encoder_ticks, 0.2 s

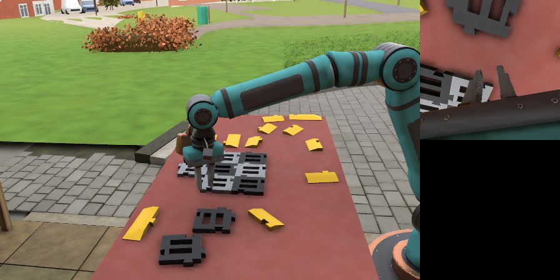R joints -23 20 85 -1 75 74, 790 300 864, 0 -1 -100, 78 63 0, 25. Base. Camera 467 1278 1407, 27 -89 -37, -96 -28 -4
1792,2271,3014,2042,2904,2888,25,0,0,2048

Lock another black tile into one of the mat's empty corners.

1730,2272,3030,2047,2893,3172,25,0,0,2048
